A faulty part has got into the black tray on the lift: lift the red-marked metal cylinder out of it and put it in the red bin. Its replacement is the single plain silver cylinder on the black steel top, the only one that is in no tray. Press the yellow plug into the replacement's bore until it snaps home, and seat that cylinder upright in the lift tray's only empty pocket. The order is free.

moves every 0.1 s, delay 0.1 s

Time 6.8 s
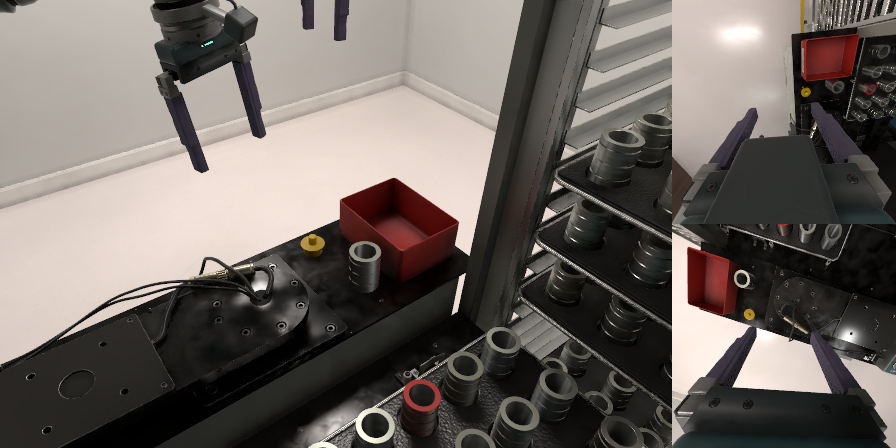C538 R471582391516599500432511428080e408526379 L498570463498599490557493418080e502524523

hold
R501500499
R506501497499501498500
R516501492498503494500
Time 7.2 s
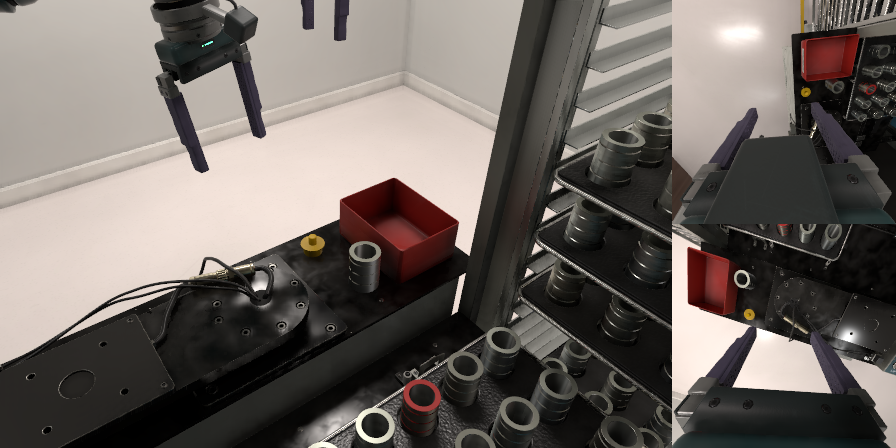C538 R472582391516599500432511428080e408526379 L498570463498599490557493418080e502524523

R527501486496505490500e507501497
R537501480494506487500e510501494
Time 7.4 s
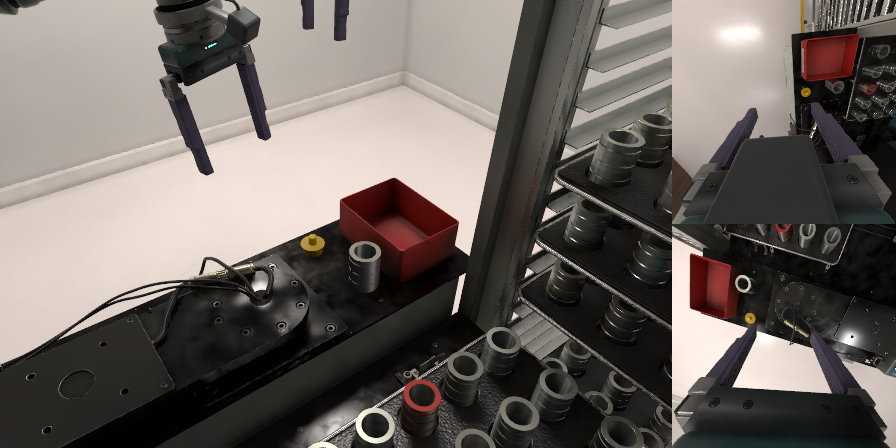C538 R476583389521598498430513429080e409527379 L498570463498599490557493418080e502524523

R546499474493507483500e513501494
R554494470491507479500e514502494
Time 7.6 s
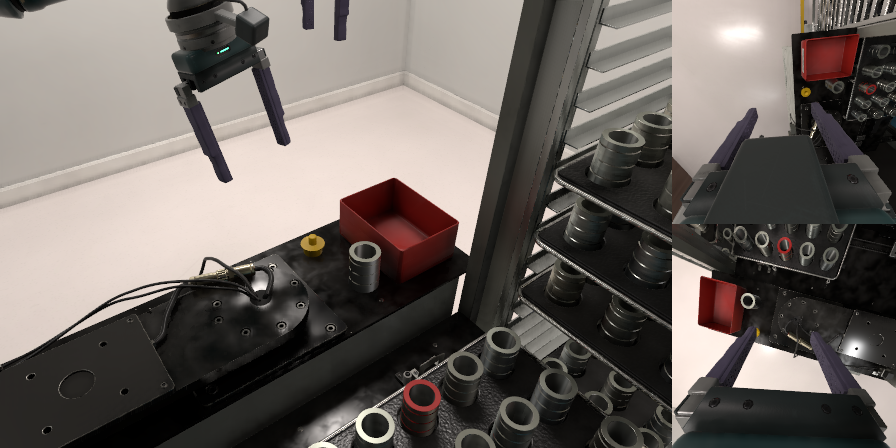C538 R484583384530595492429517432080e412527377 L498570463498599490557493418080e502524523

R560488466489505476500e516501493
R565481464488503473500e518500493
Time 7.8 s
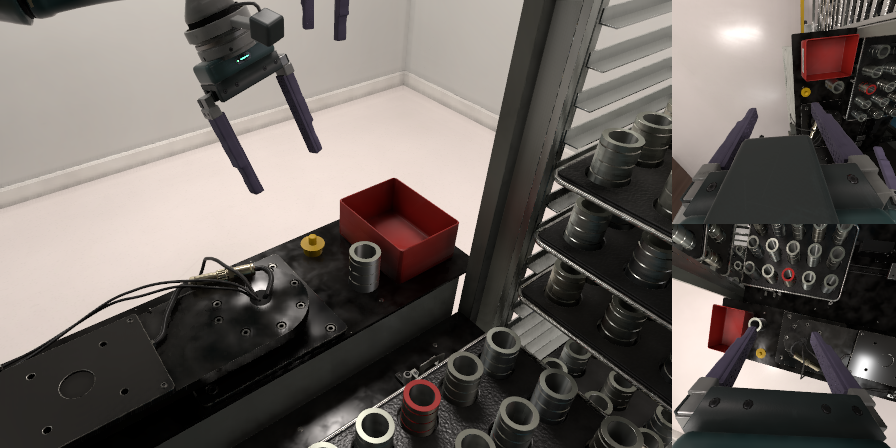C538 R495582378543589484429523434080e416528376 L498570463498599490557493418080e502524523

R566474464487500472500e519499492
R566467468486496471500e520498492
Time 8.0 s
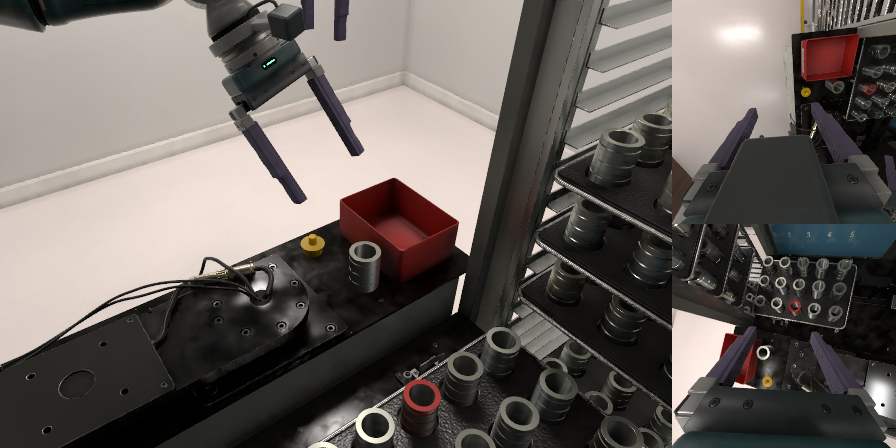C538 R509578370559577476433531433080e420527374 L498570463498599490557493418080e502524523

R563461474485492471500e521496491
R557459482485487473500e520493491
